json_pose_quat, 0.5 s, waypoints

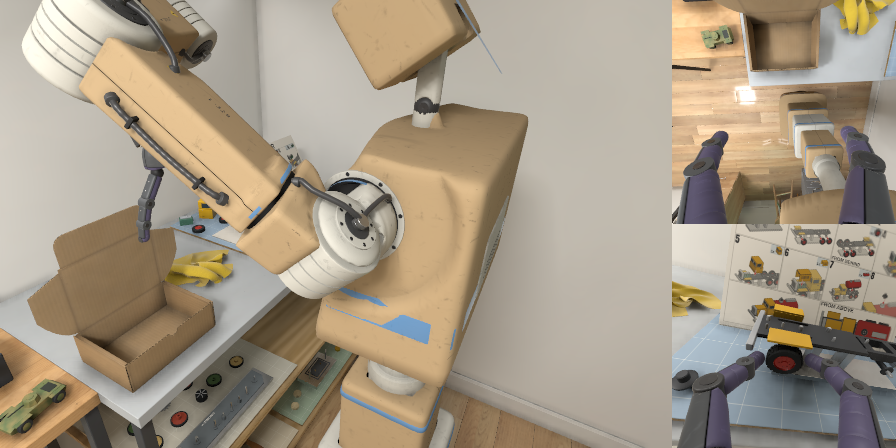R 456 -385 70, 94 -5 -33, 1 -98 18, 46, tips 0 -31 146, 0 32 147. L 364 187 377, 0 0 -100, 0 -100 0, 126, tips 0 75 146, 0 -74 147. Base. Camera -159 603 690, 42 -78 -46, -87 -48 3
{"right": {"position": [0.456, -0.385, 0.070], "rotation": [0.068, 0.814, 0.056, 0.574], "gripper": 0.046, "thumb": [0.000, -0.031, 0.146], "index": [0.000, 0.032, 0.147]}, "left": {"position": [0.364, 0.187, 0.377], "rotation": [0.000, -1.000, 0.000, 0.001], "gripper": 0.126, "thumb": [0.000, 0.075, 0.146], "index": [0.000, -0.074, 0.147]}, "base": [0.000, 0.000, 0.000]}

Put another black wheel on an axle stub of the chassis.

{"right": {"position": [0.448, -0.384, 0.072], "gripper": 0.050, "thumb": [0.000, -0.033, 0.146], "index": [0.000, 0.033, 0.147]}, "left": {"position": [0.365, 0.187, 0.377], "rotation": [0.000, -1.000, 0.000, 0.000]}}
